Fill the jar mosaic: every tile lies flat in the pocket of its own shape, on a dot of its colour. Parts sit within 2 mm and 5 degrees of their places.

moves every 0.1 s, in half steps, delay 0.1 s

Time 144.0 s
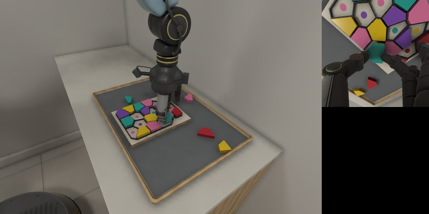C539 R508597363500600500523500597024t500474676i530596676m500522679r470595676e446434334

R501520498t500512496m500484494
R500514500t500511496m500485494
R500510500t500510497m500486495
R500508500m500487495
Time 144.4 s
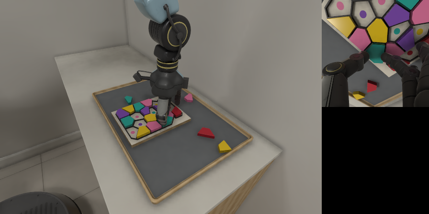C539 R508601363500600500523500597024t500475676i530594676m500522679r470595676e448437334

Rt500509497
hold
Rm500487495
Rm500487496
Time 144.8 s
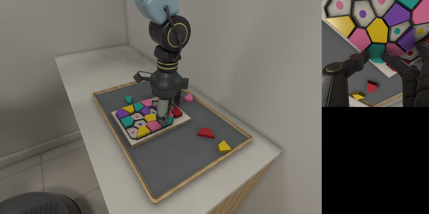C539 R508601363500600500523500597024t500475676i530594676m500523679r470595676e448437335

hold
Rt500508498
Rm500488496
Rt500505498i500508496m500491496r500508496
R499500502t500499499i500517491m500499498r500520489
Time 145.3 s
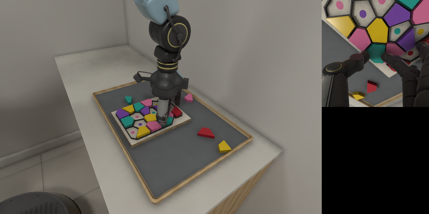C539 R508601363500600500523500597024t500475676i530594676m500523679r470595676e448437335

R500494500501502498500t500495500i500527483m500504499r500522487
R506484499t500495500i500522484m500505500r500519487
R523478495i500513490r500513490
R547478489t500498500
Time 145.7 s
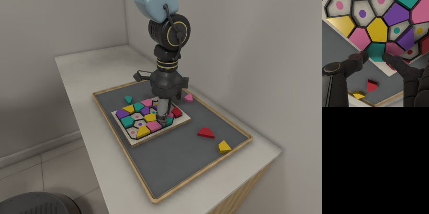C539 R509600363500600500524500597030t500472676i530620661m500526678r470617663e448436334

R572484482500502500500i500505496
R589490478i500503497
R598496476500504500500
R599500478
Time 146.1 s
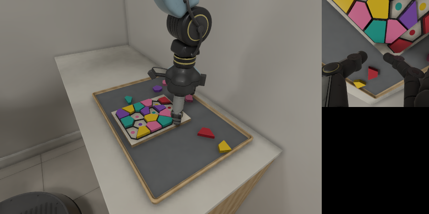C539 R522596360500600500525500597034t500470676i530624657m500528678r470624657e452440330

R586504480500502500500
R568508484500502500500
R547510489
R529510494
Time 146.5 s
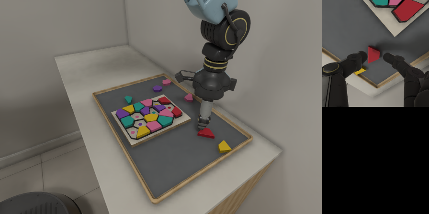C539 R540597355499600500527500596034t500470676i530625657m500528678r470625657e459451327

R511510498
R503508500
hold
hold
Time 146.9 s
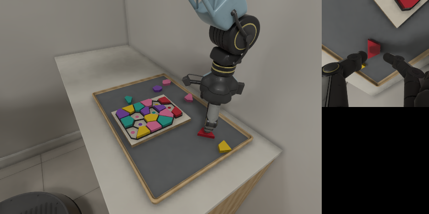C539 R544599355500600500527500596034t500470676i530625657m500528678r470625657e462454326

hold
R499512502t500503500m500497500
R500524500t500505500m500495500
R500528500
R500524500t500505500m500495500
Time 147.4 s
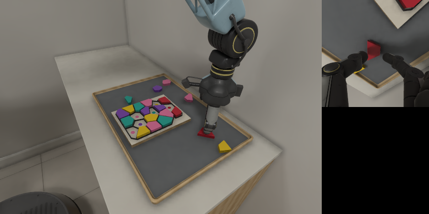C539 R544602355500600500527500596030t500472676i530625657m500525678r470625657e462456327

R500516500t500505500m500495500
R500510500t500505500m500495500
R500504500t500505500m500495500
Rt500505500m500495500
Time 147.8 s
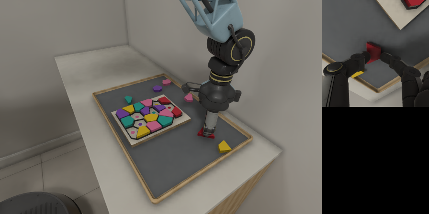C539 R544605355500600500527500596018t500478676i530625657m500519678r470625657e463458327

Rt500505500m500495500
Rt500505500m500495500
Rt500505500m500494500
Rt500501500m500498500
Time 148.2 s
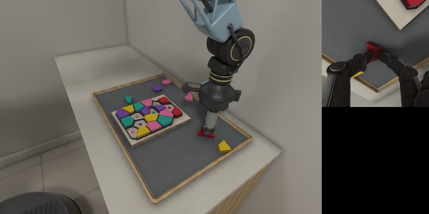C539 R544605355500600500527500596010t500482676i530625657m500515679r470625657e463458327

Rt500505497i500497502m500491496r500499501
Rt500510495i500493506m500484492r500495504
Rt500514494i500493506m500478490r500491508
R500498500i500492506
R500492500i500492506r500492506
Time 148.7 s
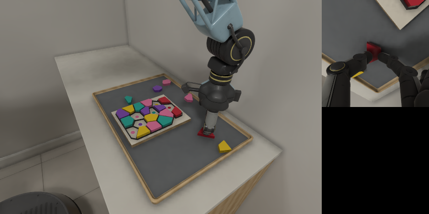C539 R544605355500600500527500596010t500482676i530618662m500515678r470618663e463458327

R497480500500502500500i500492506r500492506
R494470505500504500500i500492505r500492505
R486464512500510500500i500492505r500493505
R480462520500516500500i500492505r500495503
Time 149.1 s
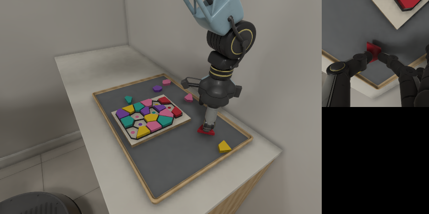C539 R544601356500600500529500596010t500482676i530608669m500515679r470609670e462455327

R467468533500526500500i500492505r500496502e471464538
R454476548500536500500i500492504r500499500e464464550
R439486565500542500500r500497501
R432490572500544500500i500496502r500495502
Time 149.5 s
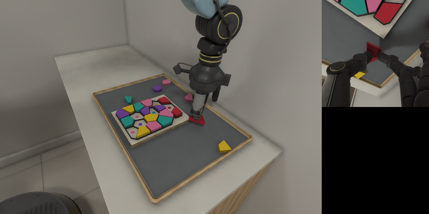C539 R536595364500600500549500587010t500482676i530599675m500515679r470604672e456448334

R426496573499546502500i500497501r500494503
R429500572499546502500r500494503
R438506564499540502500
R451508551500534500500
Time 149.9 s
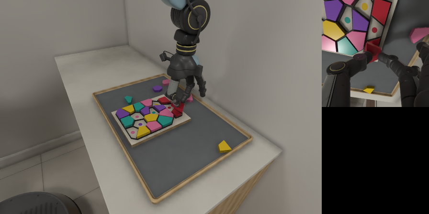C539 R521594379500600500575500566010t500482676i530595676m500515679r470598675e447442348

R466508534500524500500
R478510521502514501500
R491510509502506501500
R499508502
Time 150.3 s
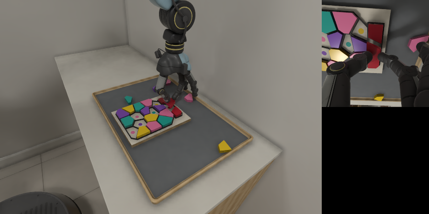C539 R514596386500600500585500553010t500482676i530595676m500515679r470596676e442441355

R500504500500500500500
R500500500
hold
hold
R500508500t500513495m500480491r500498500
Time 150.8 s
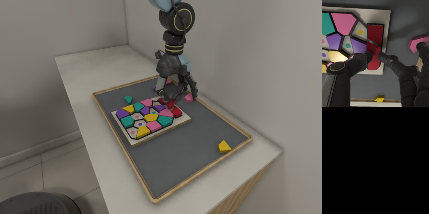C539 R514597386500600500585500553010t500482676i530595676m500515679r470596676e442442356

R502516501t500512495m500482492
R502520501t500511496m500484493r500499500
R500516500t500510497m500485494
R498512499t500509497m500486494
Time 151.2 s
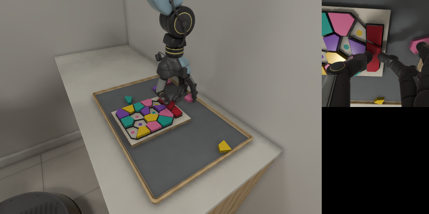C539 R515600386500600500585500553010t500482676i530595676m500515679r470594676e443444356

R500506500m500487495
R500504500t500508497
Rm500488495
hold
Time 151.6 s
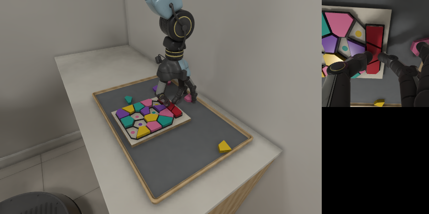C539 R515602386500600500585500553010t500482676i530595676m500515679r470594676e444445357

hold
R500498500r500501500
R500496500t500503498i500508496m500494497r500508496
R501490498500498500500t500494499i500517491m500506499r500520489
R505482493500494500500t500488500i500523487m500513500r500519489
R517478480500476500500t500487500i500517489m500515500r500520486
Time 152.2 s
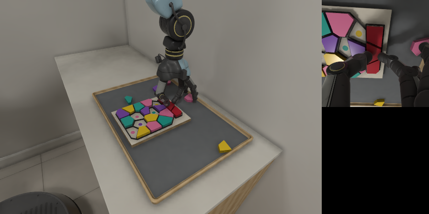C539 R515601386500600500584500554011t500481676i530602672m500515678r470603672e444445356

R532478462500456500500t500491500i500514489m500510500r500513490
R553484440500436500500m500504500r500509493
R566492424500424500500
R574498417500418500500
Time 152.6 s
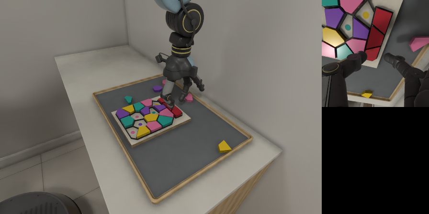C539 R521596379500600500565500576037t500469676i530623659m500529678r470624658e448443347

R574500417500416500500
R574498417500416500500
R572498416500418500500
R571500418500418500500
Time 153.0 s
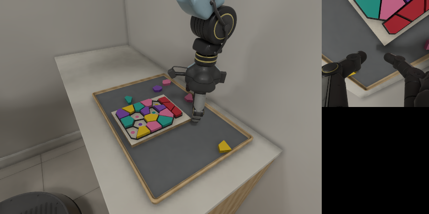C539 R536596361500600500508500600037t500469676i530624657m500529678r470625657e458448328

R569500421501420498500
R560504433501428498500
R551508443498438499500
R535510461498454499500
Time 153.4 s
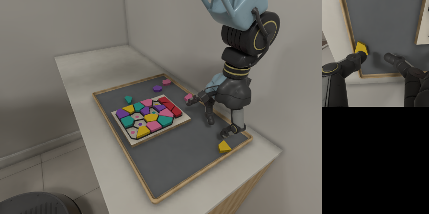C539 R550596344500600500452500588037t500469676i530624657m500529678r470625657e465457310

R522510476500472500500
R508510489501488498500
R502508497
R500504500
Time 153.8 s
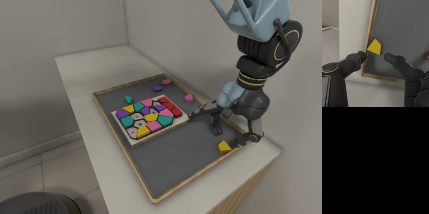C539 R556598338500600500433500574037t500469676i530624657m500529678r470625657e468462304

hold
R500500500
hold
hold
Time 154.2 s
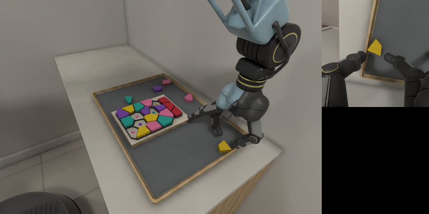C539 R556599338500600500433500574037t500469676i530624657m500529678r470625657e468462304

hold
R502512501500504500500t500503500m500497500
R502524501500506500500t500505500m500495500
R500530503m500495500
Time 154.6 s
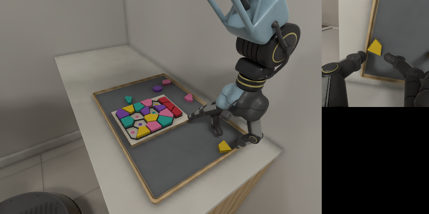C539 R556600338500600500434500575036t500469676i530624657m500529678r470625657e468463305

R499526502500502500500t500504500m500495500
R500518500t500504500m500495500
R500510500t500504500m500495500
Rt500504500m500495500
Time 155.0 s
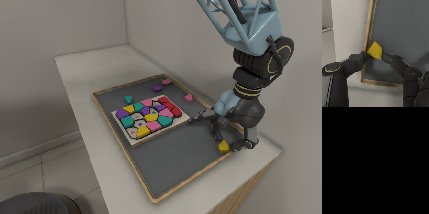C539 R556605339500600500435500576025t500474676i530624657m500523678r470625657e470466306

Rt500504500m500495500
Rt500504500m500495500
Rt500504500m500495500
Rt500504500m500495500
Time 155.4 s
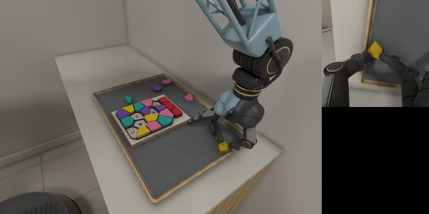C539 R556605339500600500435500576016t500478676i530624657m500517678r470625657e470466306

Rt500499500m500494500
Rt500501500m500497499
Rt500506498i500497502m500490496r500498501
Rt500512495i500493506m500483492r500494505
R501498498t500515494i500492506m500478490r500493506
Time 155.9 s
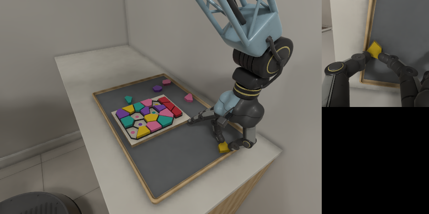C539 R556605339500600500435500576014t500478676i530622659m500516679r470623659e470466306

R501492498i500492506r500492506
R497480500500502500500i500492506r500492506
R494470505500506500500i500492505r500492506
R486462512500516500500i500492505r500492505
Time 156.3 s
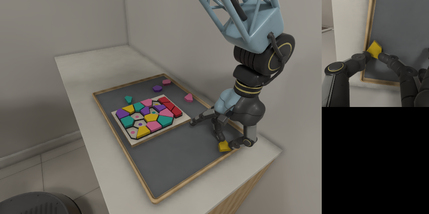C539 R556603339500600500436500577014t500479676i530613666m500516679r470613666e469465306

R475464521499528502500i500492505r500492505
R459468537499542502500i500492505r500492505
R443478553500554500500i500492504r500492505
R427484568500564500500i500491504
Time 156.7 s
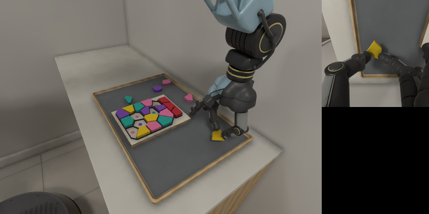C539 R549596345500600500457500590014t500479676i530603672m500516679r470604672e465457310

R417488576499570502500e456446582
R413494578499572502500e454452588
R411498579500574500500e453458587
R413500578500574500500e451464583
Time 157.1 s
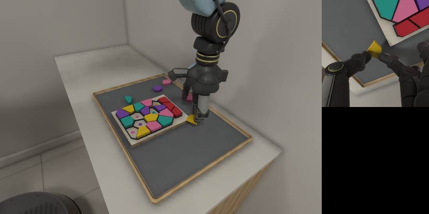C539 R530594363501600500514500599014t500479676i530595675m500516679r470599675e454443330

R411500579500574503500e448470583
R411500579500572503500
R414500576499570502500
R425502567500564500500
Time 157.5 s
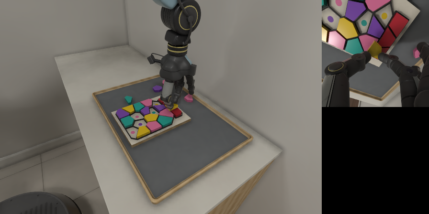C539 R513594378500600500558500582014t500479676i530595675m500516679r470599675e446438344

R439508555500554500500
R459512537499538502500
R475510521499522502500
R489510509502510501500
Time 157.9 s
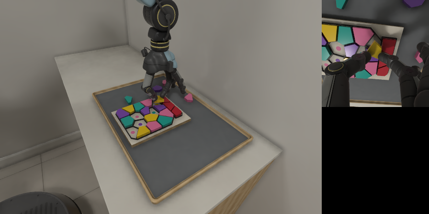C539 R502596388500600499583501556014t500479676i530595675m500516679r470599675e436436357

R496508502
R501504498500500500500
hold
R500500500500500500500
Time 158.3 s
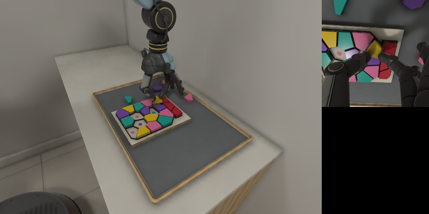C539 R501597389500600500584500554014t500479676i530595675m500516679r470599675e436437358

hold
Rt500513495i500499501m500480491
R500508500500502500500t500512496m500482492
R501516498t500511496m500484493
